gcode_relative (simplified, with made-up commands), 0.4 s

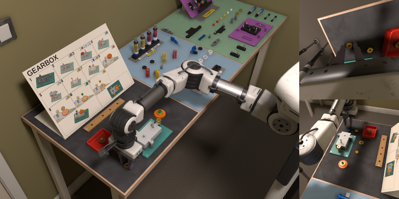R 519 485 28, 0 0 -100, 97 23 0, 27. Camera -7 815 952, 55 -45 -70, -64 -77 0

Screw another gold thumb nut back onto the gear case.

G91 G1 X-0.2 Y0.2 Z-5.2
